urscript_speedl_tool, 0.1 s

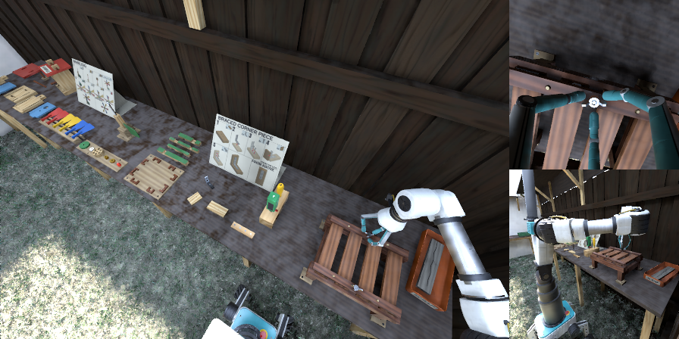R 461 833 259, 0 100 0, 72 0 -69, 32, tips 0 -22 199, 19 11 200, -19 11 199. Base. Camera 989, -1 82 57, 100 1 0

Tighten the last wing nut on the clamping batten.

speedl(in_tool([0.000, -0.003, 0.006, 0.00, 0.00, 0.00]), a=5)
rq_move(234)
set_thumb([0.000, 0.000, 0.000])
set_index([0.000, 0.000, 0.000])
set_middle([0.000, 0.000, 0.000])
set_base([0.000, 0.000, 0.00])
